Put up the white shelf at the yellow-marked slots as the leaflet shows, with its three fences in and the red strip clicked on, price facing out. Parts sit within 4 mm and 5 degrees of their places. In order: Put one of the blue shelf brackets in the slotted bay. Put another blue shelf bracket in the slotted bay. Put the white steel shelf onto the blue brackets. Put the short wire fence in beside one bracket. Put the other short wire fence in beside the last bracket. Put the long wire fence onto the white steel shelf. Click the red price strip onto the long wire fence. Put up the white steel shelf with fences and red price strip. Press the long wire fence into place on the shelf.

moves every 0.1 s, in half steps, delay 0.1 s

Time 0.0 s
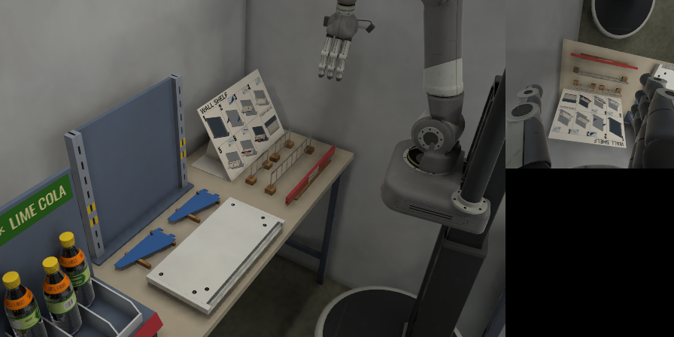C536 R579678654500600500461500408152t500408676i530590678m500590678r470590678e620585567

hold
B500500503
B500500511
B500500523
R499500498 B500500534
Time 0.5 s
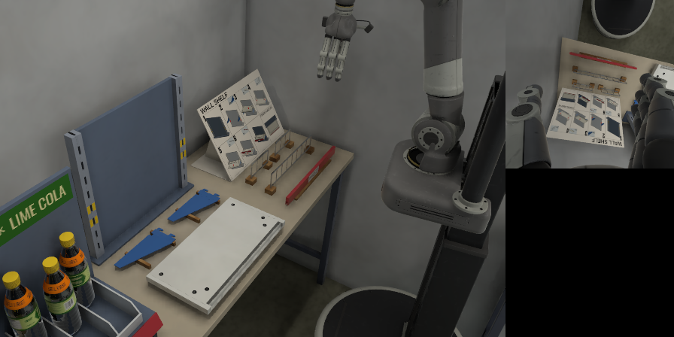C536 R577678652500600500463500407152t500408676i530590678m500590678r470590678e619585566

B500500544
R499500498 B500500553
B500500561
R499500498 B500500567
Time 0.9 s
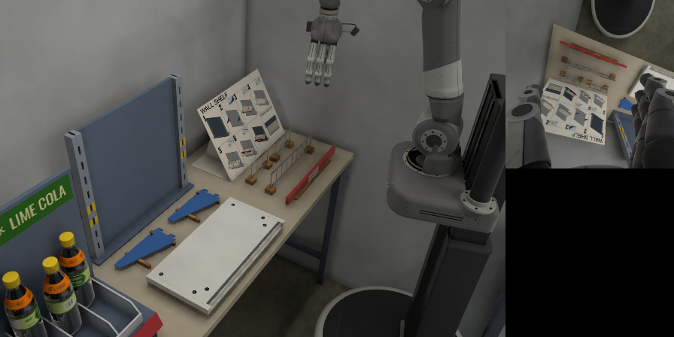C536 R562678641500600500476500403152t500408676i530590678m500590678r470590678e617585562

B500500572
B500500576
B500500577
B500500577
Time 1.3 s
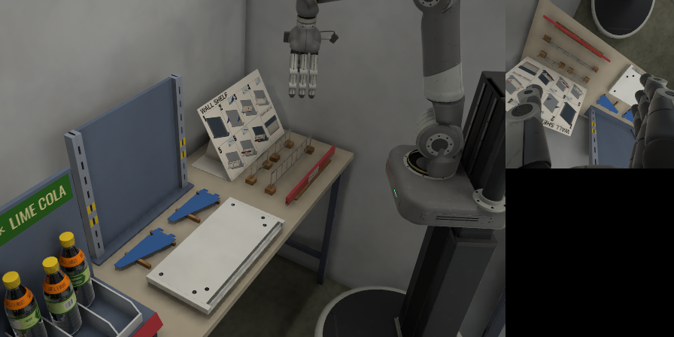C536 R543678619500600500499500400152t500408676i530590678m500590678r470590678e614585555

B500500575
B500500572
B500500567
B500500561
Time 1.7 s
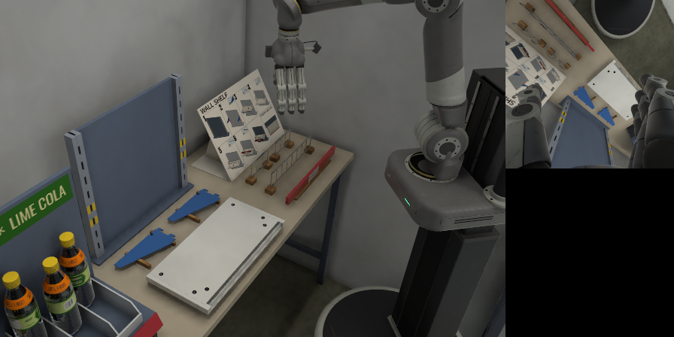C536 R529678593500600500521500402152t500408676i530590678m500590678r470590678e612585546

B500500553
B500500544
B500500533
R500500502 B500500522
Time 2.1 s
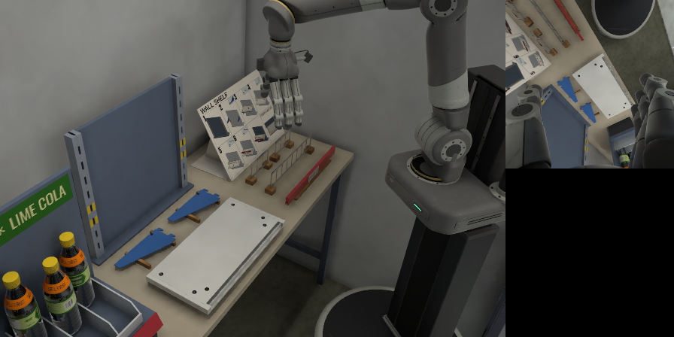C536 R523678574500600500536500407152t500408676i530590678m500590678r470590678e612585540

B500500511
R499500504 B504500503
B515500500
R498500500 B529500499
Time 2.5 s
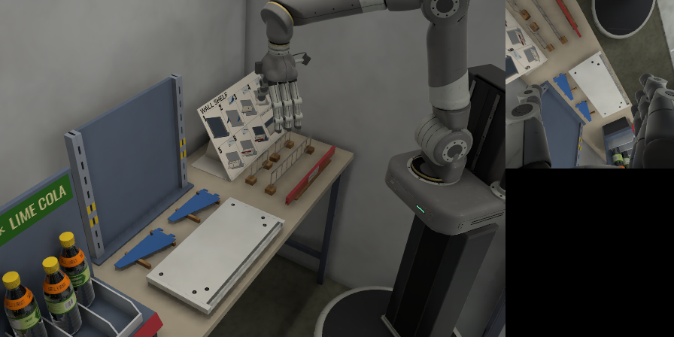C536 R521678570500600500539500408152t500408676i530590678m500590678r470590678e612585538

B542500500
B551500500
B557500500
B559500499
